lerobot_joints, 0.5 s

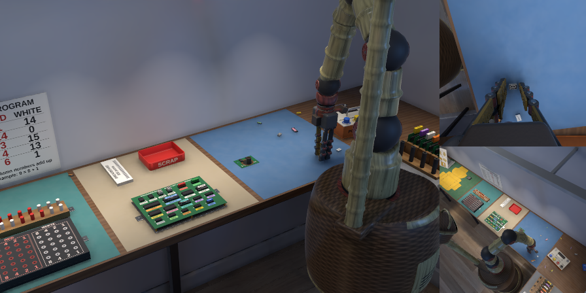R joints 38 5 42 111 0 21 -107, 353 -251 26, 0 0 -100, 93 -36 0, 31. Torso joints 248. Base. Camera -520 1213 990, 60 -63 -49, -73 -69 -1
{"j1.pos": 38.0, "j2.pos": 5.1, "j3.pos": 42.3, "j4.pos": 110.8, "j5.pos": 0.2, "j6.pos": 21.4, "j7.pos": -106.8, "grip.pos": 24, "t1.pos": 248.4, "forward.pos": 0.0, "left.pos": 0.0, "turn_left.pos": 0.0}

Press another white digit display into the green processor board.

{"j1.pos": 38.0, "j2.pos": 5.2, "j3.pos": 42.3, "j4.pos": 110.7, "j5.pos": 0.2, "j6.pos": 21.5, "j7.pos": -106.8, "grip.pos": 0, "t1.pos": 248.4, "forward.pos": 0.0, "left.pos": 0.0, "turn_left.pos": 0.0}
